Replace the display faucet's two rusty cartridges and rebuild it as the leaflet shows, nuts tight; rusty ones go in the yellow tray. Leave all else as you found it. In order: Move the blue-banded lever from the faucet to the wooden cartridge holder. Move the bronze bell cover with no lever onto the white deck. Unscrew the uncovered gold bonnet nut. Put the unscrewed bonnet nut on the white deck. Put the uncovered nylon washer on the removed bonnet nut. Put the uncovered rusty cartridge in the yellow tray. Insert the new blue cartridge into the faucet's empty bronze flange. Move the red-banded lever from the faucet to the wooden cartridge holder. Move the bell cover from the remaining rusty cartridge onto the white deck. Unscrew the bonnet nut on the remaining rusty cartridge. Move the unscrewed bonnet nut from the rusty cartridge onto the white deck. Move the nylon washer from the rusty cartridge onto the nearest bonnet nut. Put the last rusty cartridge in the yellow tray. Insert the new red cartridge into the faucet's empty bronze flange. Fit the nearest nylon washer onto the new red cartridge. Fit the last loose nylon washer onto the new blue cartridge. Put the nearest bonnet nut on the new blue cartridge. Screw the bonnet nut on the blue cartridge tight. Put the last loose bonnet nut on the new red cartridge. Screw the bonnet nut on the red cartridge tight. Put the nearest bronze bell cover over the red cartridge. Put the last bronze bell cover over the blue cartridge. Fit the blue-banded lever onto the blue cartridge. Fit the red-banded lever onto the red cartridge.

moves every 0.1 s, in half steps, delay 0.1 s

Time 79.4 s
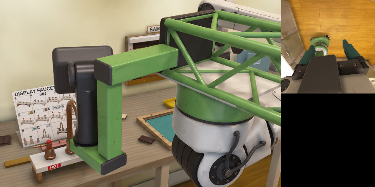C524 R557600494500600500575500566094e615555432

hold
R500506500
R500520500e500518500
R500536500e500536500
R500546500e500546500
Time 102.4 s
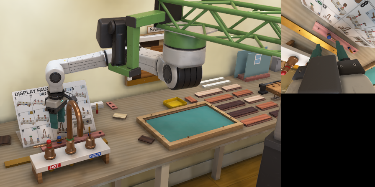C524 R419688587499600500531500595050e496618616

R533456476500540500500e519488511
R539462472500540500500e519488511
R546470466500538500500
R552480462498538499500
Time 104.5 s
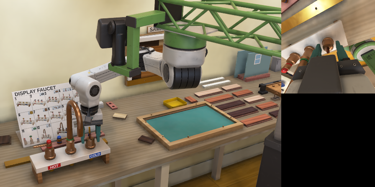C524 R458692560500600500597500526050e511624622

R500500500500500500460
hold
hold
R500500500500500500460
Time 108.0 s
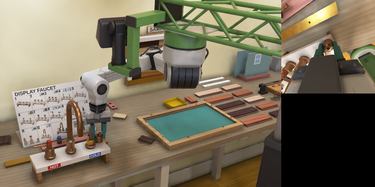C524 R464695571500600500597500526035e525624626

hold
hold
hold
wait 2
R500492500
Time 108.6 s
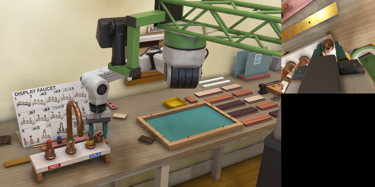C524 R464695571500600500597500526045e525624626

R500484500e500498500
R500472500
R501464498
R500448500
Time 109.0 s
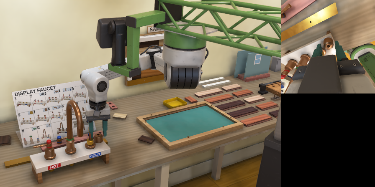C524 R464691571500600500597500526045e525623626

R498438495
R486446474
R474466451
R469492444
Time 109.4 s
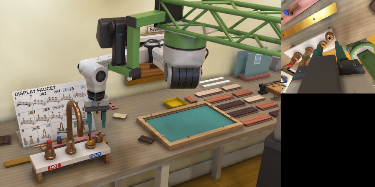C524 R462680567500600500597500526045e522616626

R473514453500500500493
R484536473e469530486
R495550491e492536490
R501552498e504534495
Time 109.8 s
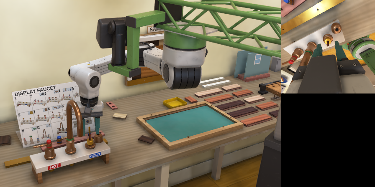C524 R458684560500600500597500526045e511619623

R500542500
R500526500
hold
hold
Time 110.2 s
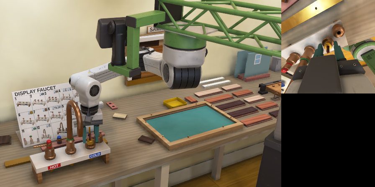C524 R458691559500600500597500526038e511624622

R500498500500500500463
hold
R500500500
hold
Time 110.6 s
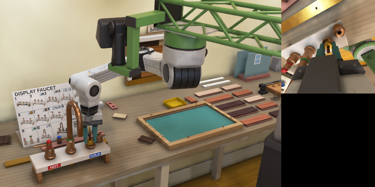C524 R457692559500600500597500526026e511624622

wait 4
R502500501500460500500
R502500501500420500500
R502500501502402501500e492472503
R502500501502402501500
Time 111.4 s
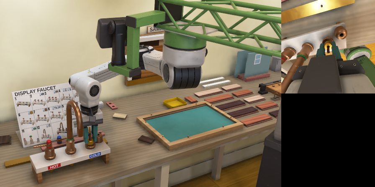C524 R457691559500600500586500551026e510621622

R502500501502402501500
R502500501502402501500e491472500
R502500501502402501500
R502500501502402501500
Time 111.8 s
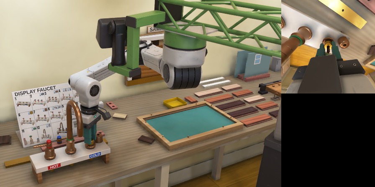C524 R457691559500600500532500595026e509616622

R502500501502402501500e492480498
R502500501502408501510
R502500501502438501500
R502500501502480501500
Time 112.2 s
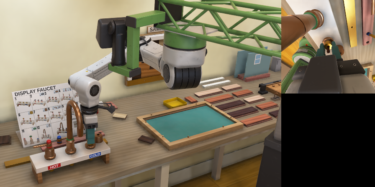C524 R457691560500600500464500593026e507611622

R502500501502536501500
R503500499500582500500
R500500500500606500500e509530500
R498500499500610500500
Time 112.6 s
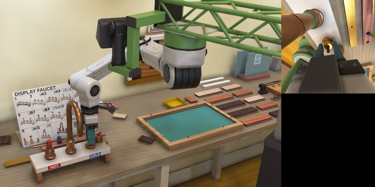C524 R458692560500600500481500598036e507612622

R500500500502608501500
R500498500502608501500
R500498500500610500500e510532498
R500500500500610500500
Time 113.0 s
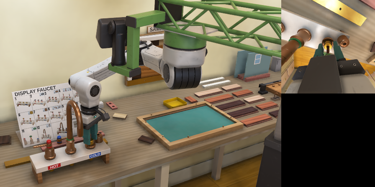C524 R458692559500600500556500583036e509617622

R500500500500608500500
R501500498500608500500e512534499
R500500500500608500500
R500500500500602500464
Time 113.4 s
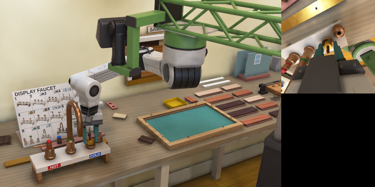C524 R458691560500600500598500518036e511625622

R500498500499568502500
R500500500500522500500
R500500500500464500500e497492501
R503500499500416500500
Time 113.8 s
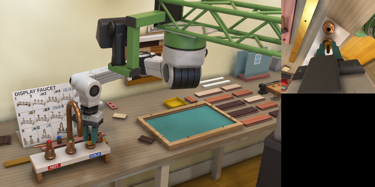C524 R457692560500600500595500469027e512629621

R503500499500394500500
R503500499500390500500e491466505
R503500499500390500500
R503500499502390501500e490470502
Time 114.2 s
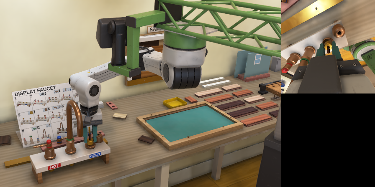C524 R457691560500600500594500535026e511623622

R503500499502390501500
R503500499500388500500
R503500499500388500500e493474501
R503500499500390500500
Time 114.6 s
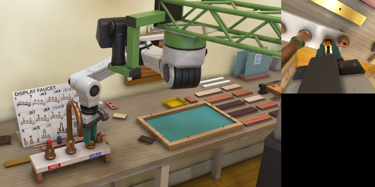C524 R457691560500600500541500591026e508616622

R504500500500390500500
R504500500500396500510
R504500500500432500509
R504500500500476500500
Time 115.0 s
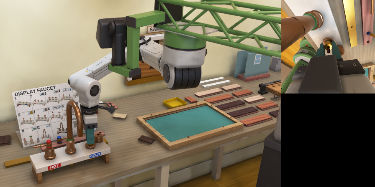C524 R457691559500600500465500594026e507611622

R504500500501534498500e503516499
R502500501500582500500
R500500500500604500500
R500500500500608500500
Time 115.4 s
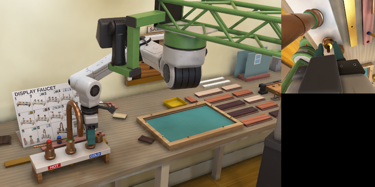C524 R458692560500600500481500598035e508613622

R500500500500610500500e509528500
R500500500500610500500
R501500498500608500500
R500500500500608500500e510532498
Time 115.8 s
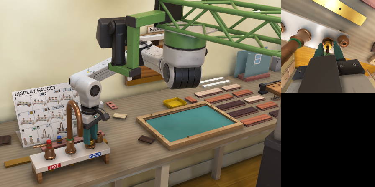C524 R458692560500600500557500582035e509618622

R500498500500608500500
R500498500500608500500
R500500500500608500500e511534496
R500500500500602500465
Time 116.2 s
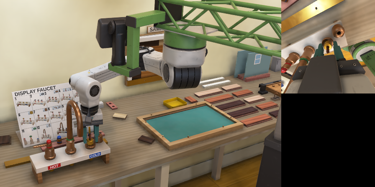C524 R458691560500600500598500518035e511624622

R500500500500568500500
R500500500500522500500
R500500500500464500500
R503500499500416500500e494476504
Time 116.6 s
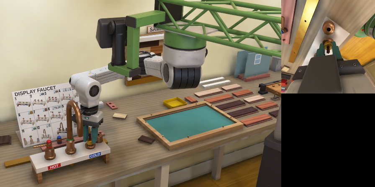C524 R457692560500600500595500470026e512629621

R503500499500394500500
R503500499500390500500
R503500499500390500500e488468501
R503500499502390501500
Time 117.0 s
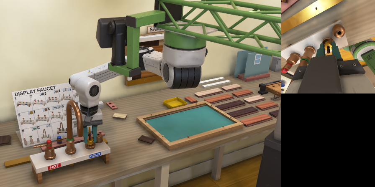C524 R457692560500600500597500526026e511622622

R503500499502390501500
R503500499500390500500e491474500
R503500499500390500500
R503500499500390500500
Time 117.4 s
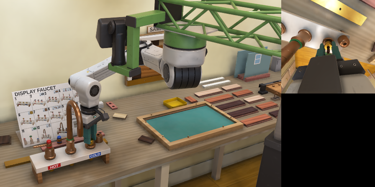C524 R457692560500600500541500591026e509616622

R503500499500388500500
R503500499502396501510e494482499
R504500500502432501500
R504500500502470501500
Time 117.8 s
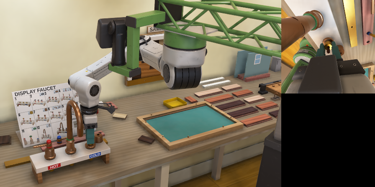C524 R457691559500600500465500594026e507611622

hold
hold
hold
hold
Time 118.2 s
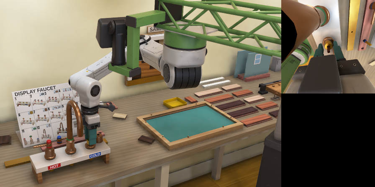C524 R458692559500600500453500588036e507611622

hold
hold
R500500500500542500500
R500500500498586499500
R500500500498608499500
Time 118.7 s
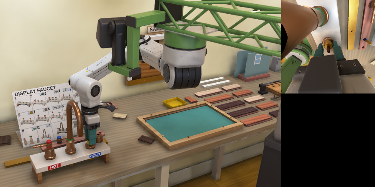C524 R458692559500600500456499590036e507611622

R499498502500610500500
R500500500500608500500e509528500
R498500499500608500500
R501500498500608500500
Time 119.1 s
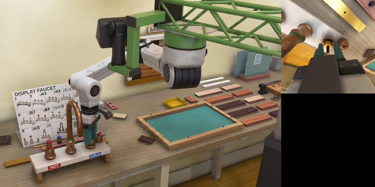C524 R458692560500600500539500592036e509616622

R500498500500608500500e510532498
R500498500500610500500
R500500500500610500500
R500500500500608500500e511536496
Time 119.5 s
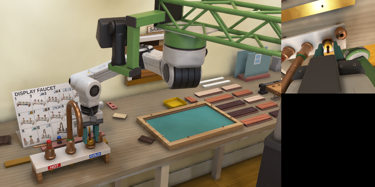C524 R458691560500600500593500536036e511622622

R500500500500602500464
R500500500500568500500
R498500499500522500500
R498500499500462500500
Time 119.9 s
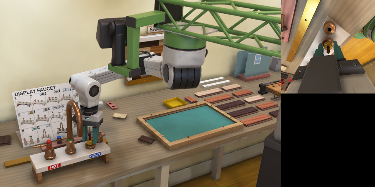C524 R458692560500600500595500470036e512629621

R500498500500416500500
R500498500500394500500e491468505
R500498500500392500500
R500500500500392500500
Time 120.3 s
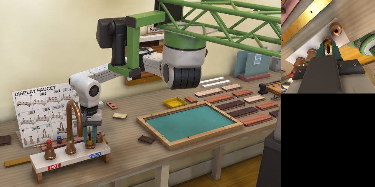C524 R457692560500600500600500507026e511624622

R500500500500390500500
R500500500500390500500e491474500
R500500500500392500500
R500500500500392500500
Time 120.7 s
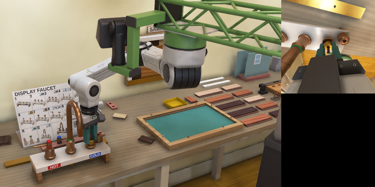C524 R457692560500600500557500582026e509617622

R500500500500392500500
R500500500500390500500e495478502
R500500500500398500510
R500500500500434500509
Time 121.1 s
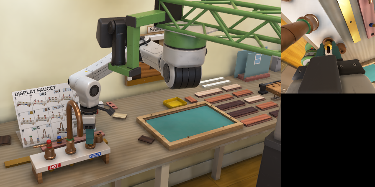C524 R457692559500600500492500600026e507612622

R500500500500478500500
R500500500500536500500
R500500500500582500500
R500500500500604500500e512528503
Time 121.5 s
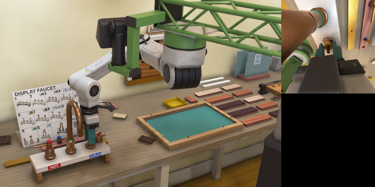C524 R457692559500600500464500593035e506610622

R500498500499608502500
R500498500500610500500
R501500498500610500500
R501500498500608500500e508534497
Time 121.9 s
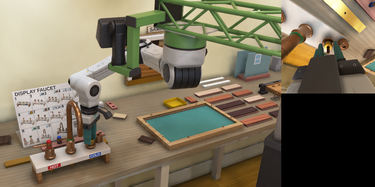C524 R457691560500600500539500592035e508616622

R500500500500608500500
R500500500500608500500
R500500500500610500500
R500498500500610500500e512536497
